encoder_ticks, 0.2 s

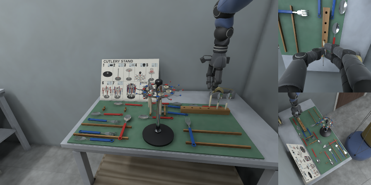R joints 93 51 -124 74 -61 10 114, 822 -589 179, 0 -1 -100, 100 0 0, 0, tips 0 -8 176, 15 7 178, -15 10 178. Torso joints 896. Base. Camera 76 -320 504, 88 16 -44, 15 -99 -5
3111,2634,640,2892,1358,2157,3351,0,0,-8,176,15,7,178,-15,10,178,896,0,0,2048

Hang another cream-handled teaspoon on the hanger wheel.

3133,2646,648,2925,1335,2149,3355,0,0,4,170,15,-3,174,-15,1,174,897,0,0,2048
